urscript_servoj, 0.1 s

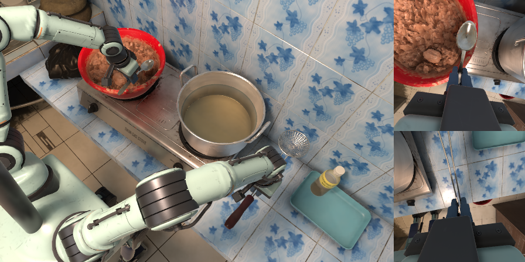R joints 17 13 -7 97 -17 48 -16, 356 -410 281, 11 -5 -99, -2 -100 5, 10. L joints -23 15 -12 110 -33 41 35, 393 155 299, 24 2 -97, 8 -100 0, 10. Torso joints 289. Camera -25 -433 1169, 41 28 -87, 64 -76 5
servoj([0.2961, 0.2300, -0.1216, 1.6960, -0.3003, 0.8449, -0.2786]) # right
rq_move(228) # right
servoj([-0.4062, 0.2643, -0.2140, 1.9151, -0.5712, 0.7229, 0.6070]) # left
rq_move(228) # left
set_torso([0.289])

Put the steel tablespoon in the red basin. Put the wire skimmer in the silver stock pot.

servoj([0.2436, 0.1716, -0.0966, 1.5804, -0.3345, 1.0481, -0.3035]) # right
rq_move(255) # right
servoj([-0.2314, 0.2744, -0.2194, 1.8012, -0.4378, 0.7568, 0.3296]) # left
rq_move(255) # left
